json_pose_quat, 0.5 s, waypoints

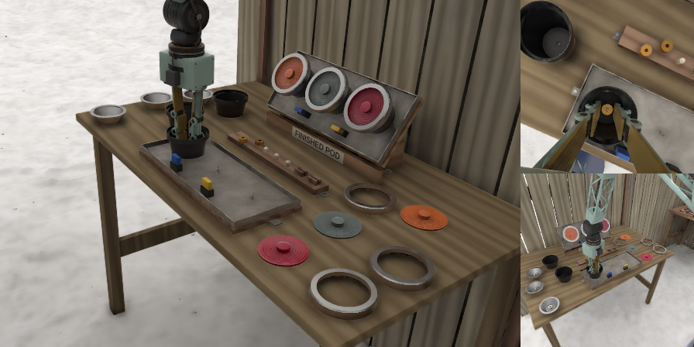R 786 71 48, 0 0 -100, 30 -95 0, 32. Base. Camera 106 -1147 679, 54 70 -46, 81 -59 5
{"arm": {"position": [0.786, 0.071, 0.048], "rotation": [0.000, 0.989, 0.151, -0.001], "gripper": 0.032}, "base": [0.000, 0.000, 0.000]}

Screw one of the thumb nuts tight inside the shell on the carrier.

{"arm": {"rotation": [0.001, 0.882, 0.472, -0.001]}}
